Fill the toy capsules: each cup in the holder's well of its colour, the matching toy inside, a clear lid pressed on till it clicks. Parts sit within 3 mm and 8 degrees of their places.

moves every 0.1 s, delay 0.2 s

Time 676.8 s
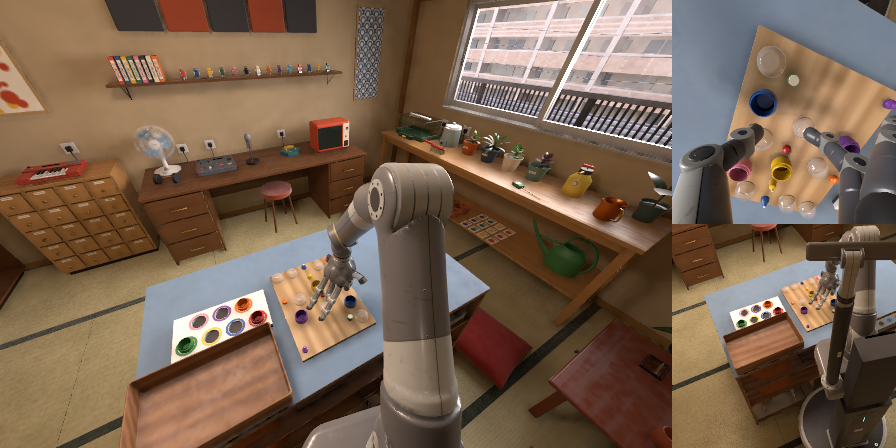C538 R505686392498600498433497426053t500461676i530624658m500537678r470623658e525545328

R510505502500499499500
R504503501i500502498
R501501500
hold
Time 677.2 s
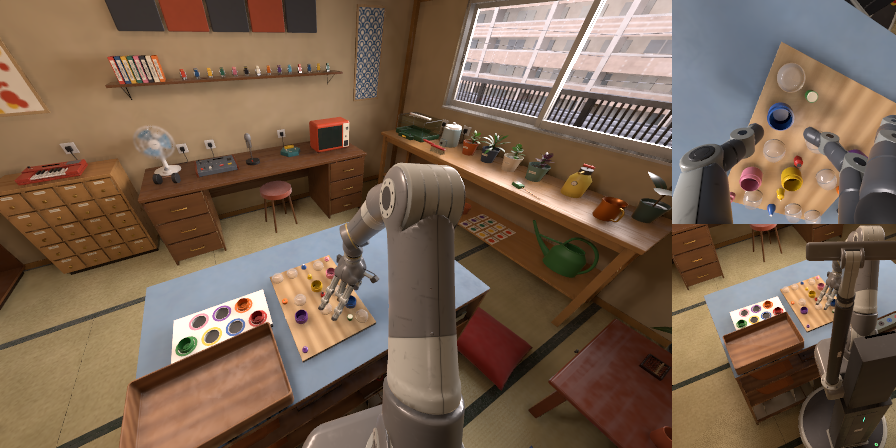C538 R512688393498600498435497424053t500460676i530623658m500537678r470623658e530546329

R500501500
hold
hold
R500504500
R501510500
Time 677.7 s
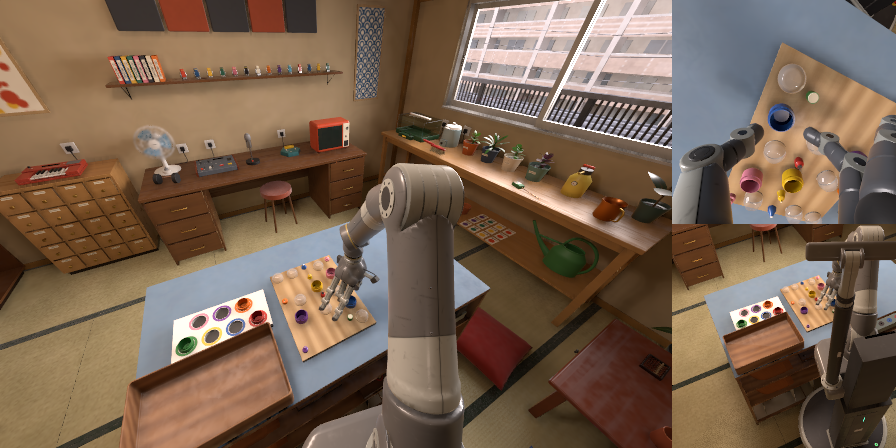C538 R512688393499600498435497424053t500460676i530623659m500537678r470623658e530546330

R502518501e497509510
R502523500e497511513
R501519500e499509511
R501512500e500506507
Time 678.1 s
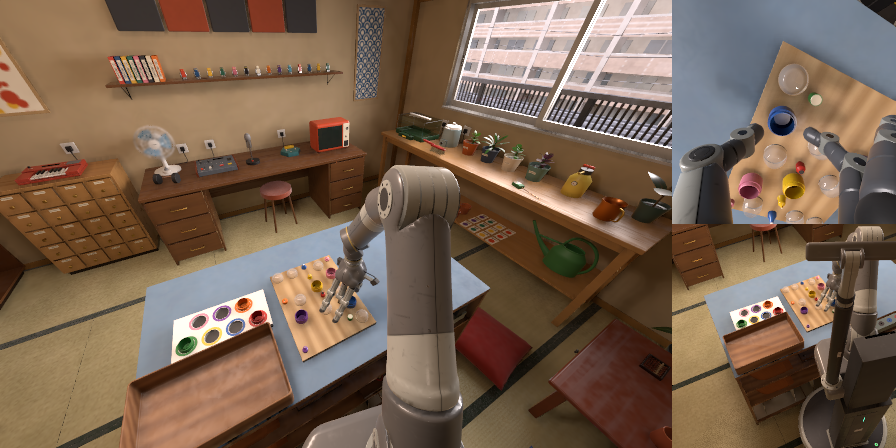C538 R513692393499600498435497424053t500460676i530623659m500537678r470623658e529548332

Re500503502
R500501500
Rt500504500i500502498m500496500r500502498
Rt500505500m500495500
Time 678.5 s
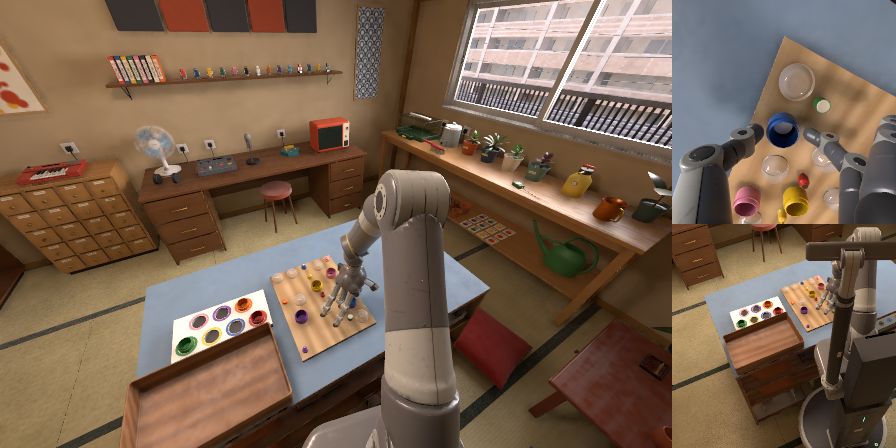C538 R513698393499600498435497424053t500460676i530623659m500537678r470623658e529551336

Rt500505500m500495500
Rt500505500m500495500r500502498
Rt500505500m500495500
Rt500502499m500497499r500502498
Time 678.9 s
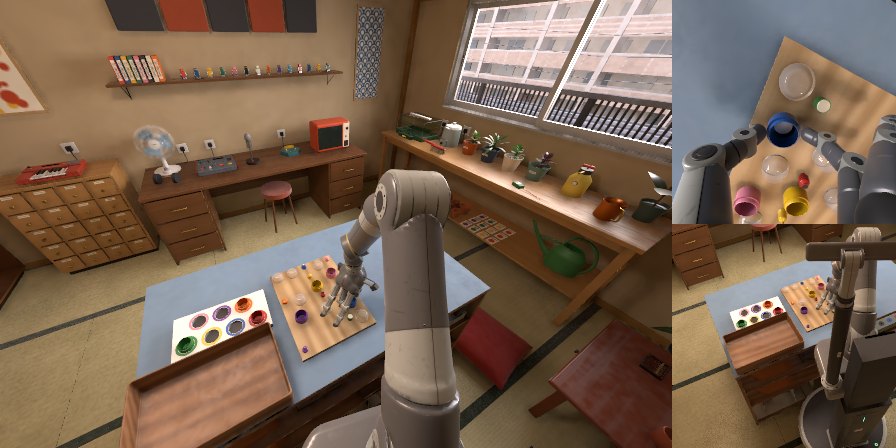C538 R513698393499600498435497424045t500464676i530622659m500533678r470623659e529551336

Rt500504499i500500499m500493498r500499500
Rt500505498i500495504m500491497r500495504
Ri500492506r500492506
Rt500506499i500493505m500491498r500494505
Ri500496503r500496503
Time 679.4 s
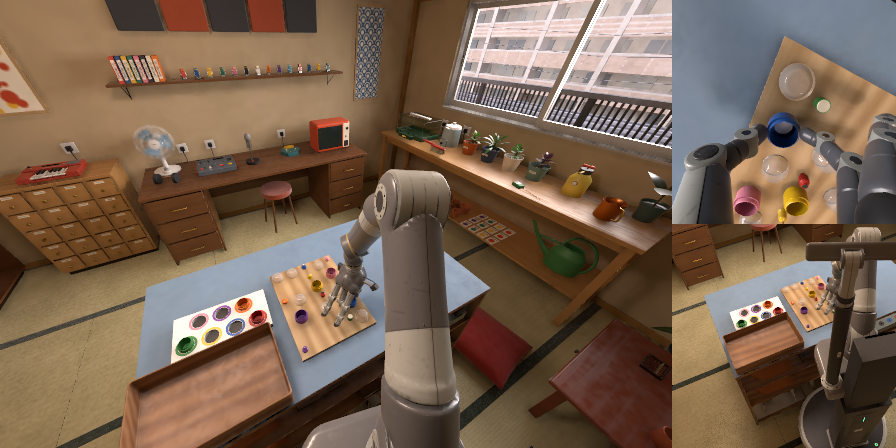C538 R513698393499600498435497424042t500466676i530618663m500531678r470618663e529551336

Ri500499500r500498501
hold
R500499500
R500495500i500503498r500496502
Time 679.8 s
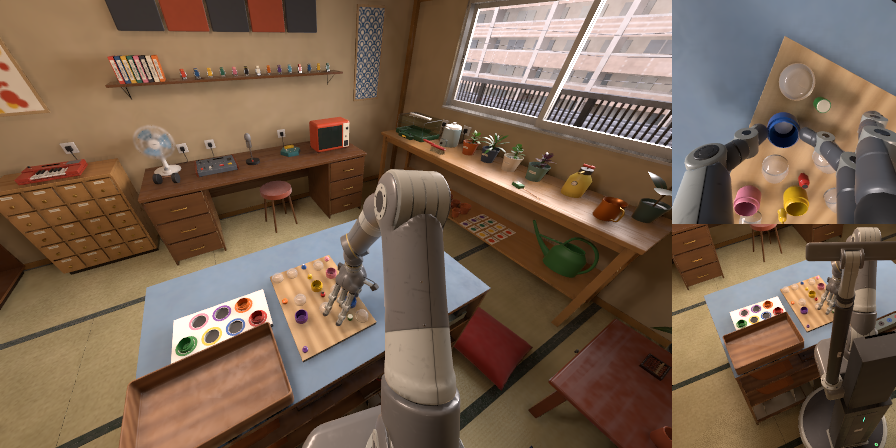C538 R513698393499600498435497424042t500466676i530606671m500531678r470609670e529551336

R499490500r500494503
R493484498
R484479496500501500500r500494503
R470480493500504500500r500494503
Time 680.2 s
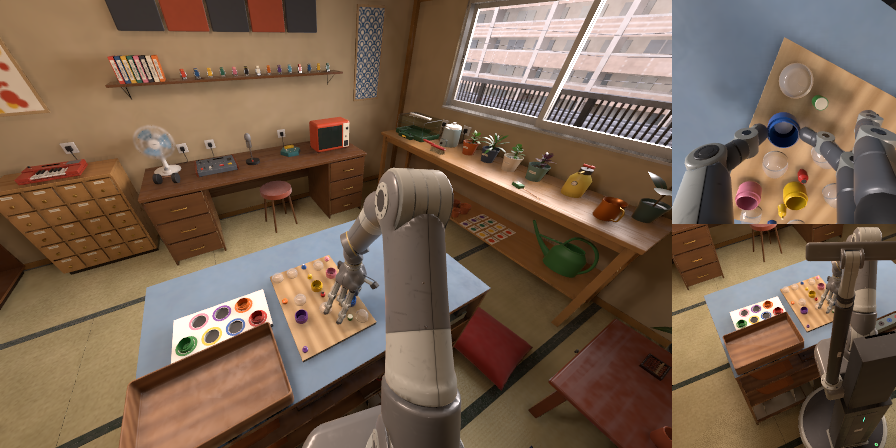C538 R513695393498600498435497424042t500466676i530604673m500531678r470604672e529550334

R459484489500506500500
R453491488500509500500r500495502
R450496488499512500500
R450500488499513500500
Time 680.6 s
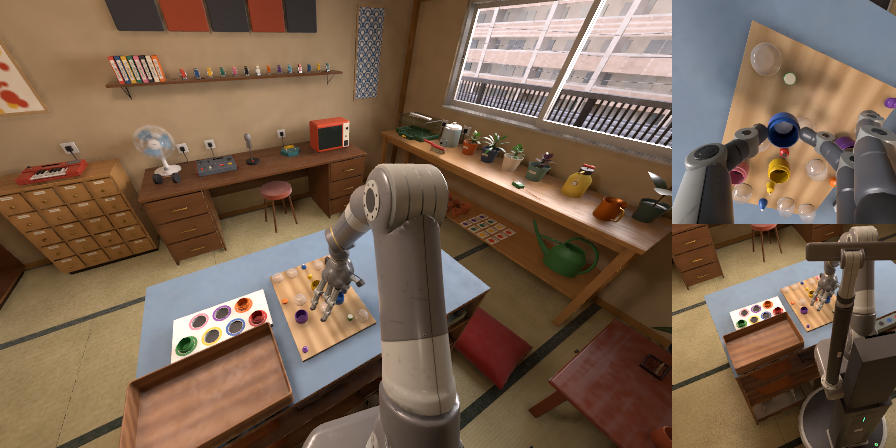C538 R498687390498600499430498429042t500466676i530604673m500531678r470598675e524545329

R450501488500512500500
R449500488500512501500e470502494
R449499488500513501500e470503494
R450500488500513500500
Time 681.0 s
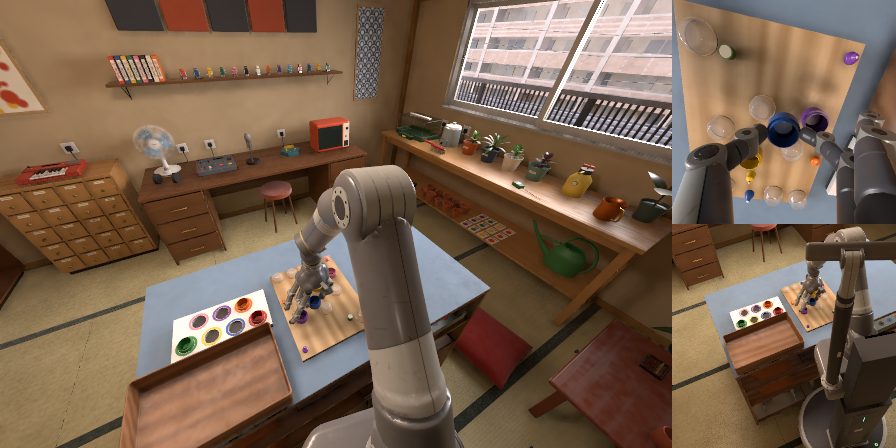C538 R476687384498600498418498443042t500466676i530604673m500531678r470595676e512546327

R450500488500512500500
R450500487500512501500
R450499487500512501500
R450500488500513500500
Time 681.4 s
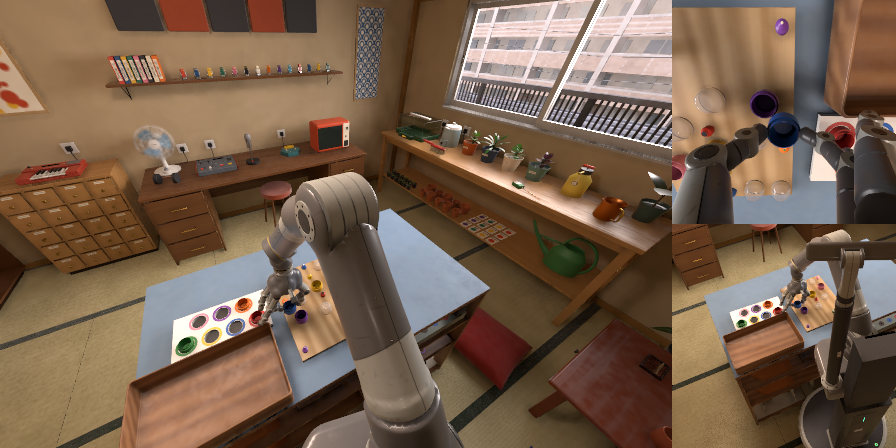C538 R454687379498600499408497461042t500466676i530604673m500531678r470595676e499548324

R450500488500513500500
R449500488500512500500
R450499488501512501500
R451500488501512501500
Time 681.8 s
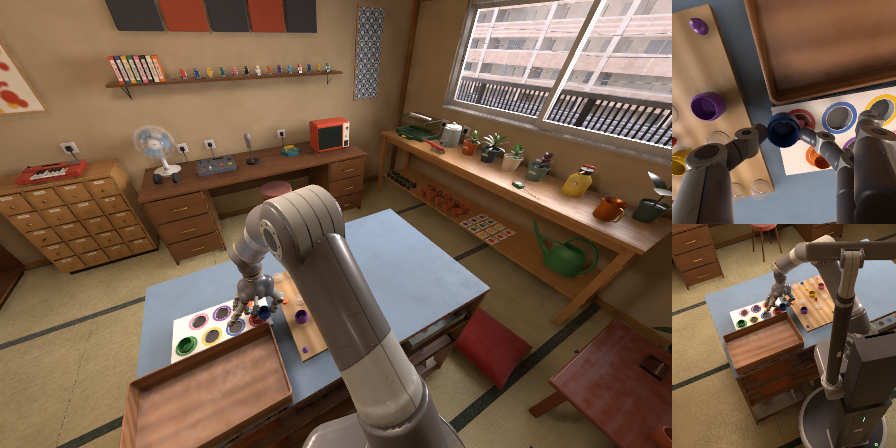C538 R431687373498600499402498480042t500466676i530604673m500531678r470595676e487552321

R454501488500511501500
R467507492500508500500
R482513496500505500500
R493513498
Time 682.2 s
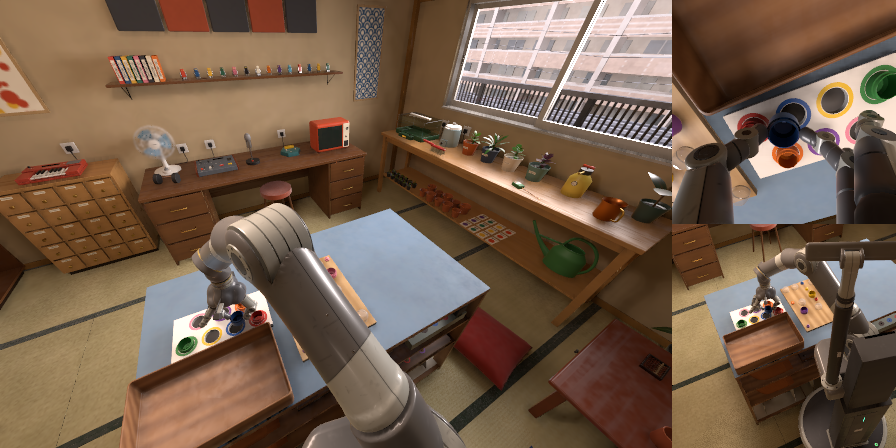C538 R411688368498600500400498498042t500466676i530604673m500531678r470595676e475558318

R498509499
R500505500
R501503500
hold
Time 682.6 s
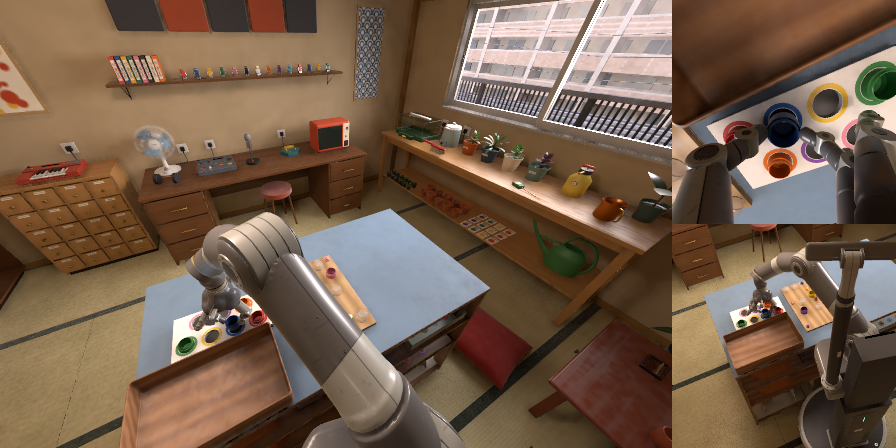C538 R407693367498600500400498501042t500466676i530604673m500531678r470595676e470563318

hold
hold
R500502500
R500506500
R500510501
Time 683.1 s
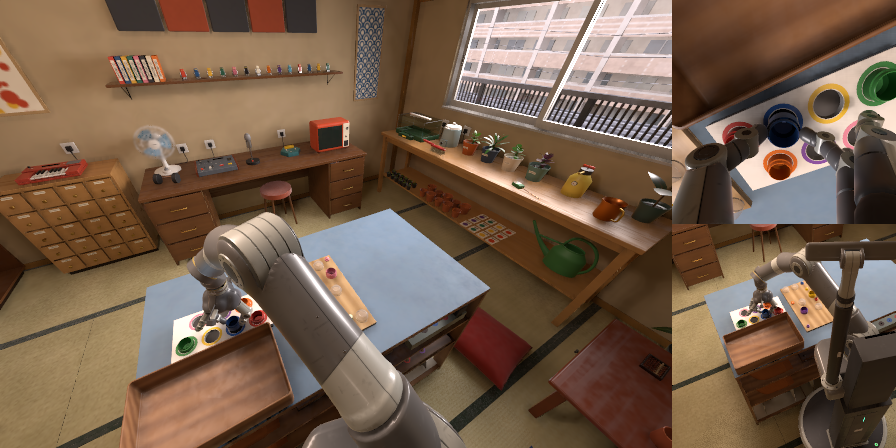C538 R408693367498600500400498500042t500466676i530604673m500531678r470595676e470563319

R501513501
R501511500
R500506500t500505499i500503498m500494499e496503498
R500502500t500502500i500501499m500498500
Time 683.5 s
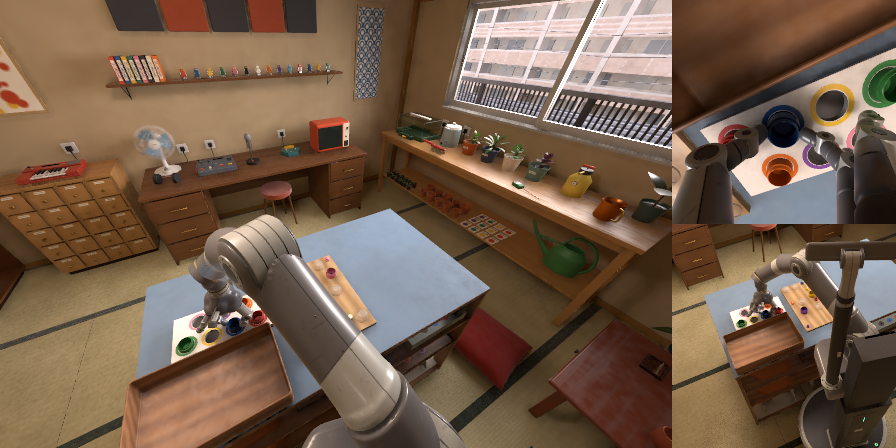C538 R408697368498600500400498500042t500466676i530604673m500531678r470595676e469565320

Rt500499500i500501500m500501500
Rt500498500m500502500
Rt500496500i500502499m500503500
Rt500495500m500504500
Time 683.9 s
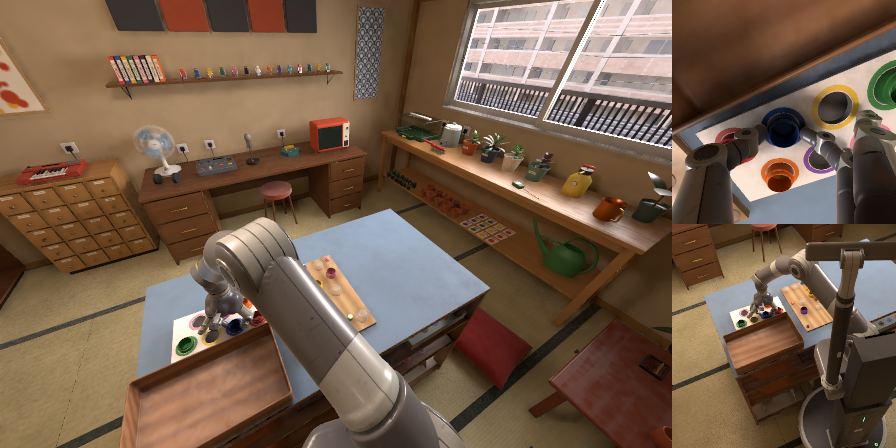C538 R408699368497600500400497500043t500466676i530603674m500532678r470595676e468566319

Ri500504498r500505497
Ri500511492r500516491
Ri500513491r500517491
Ri500510493r500521487
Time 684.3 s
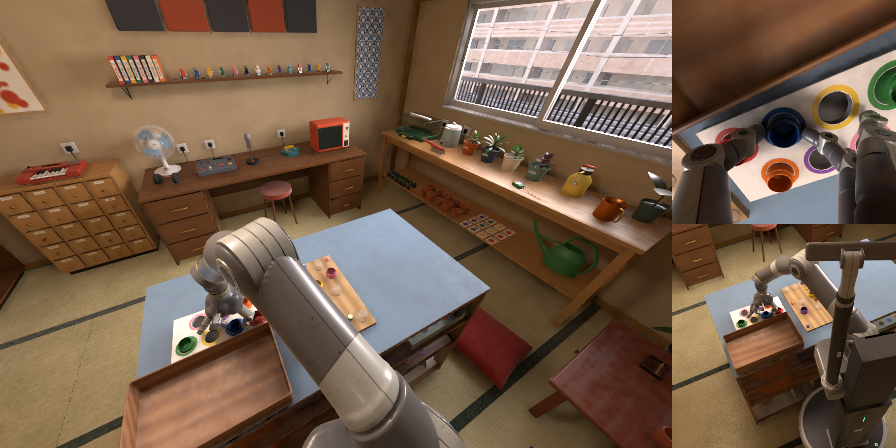C538 R408699368497600500400497500051t500461676i530606672m500536678r470596676e468566319

Ri500505496r500515489
Ri500506494r500510492
Ri500505496r500505495
Rr500503497
